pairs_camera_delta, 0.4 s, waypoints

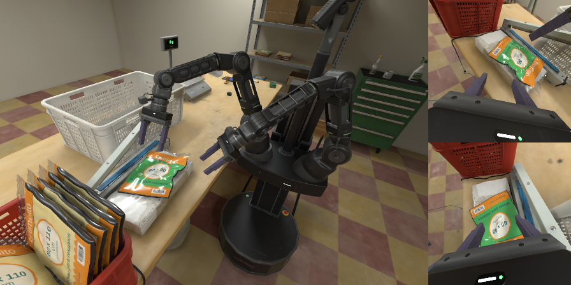R -254 10 797, -25 95 20, -92 -30 26, 81. L -34 87 793, -75 60 27, -25 -64 72, 66. Camera 712, 8 -80 -59

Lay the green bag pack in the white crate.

R: position x=-12 y=+72 z=+2 rotation rx=+2.0 ry=-8.1 rz=-7.0 grip=+19 | L: position x=+87 y=+15 z=-34 rotation rx=+2.1 ry=-7.4 rz=-1.8 grip=+6
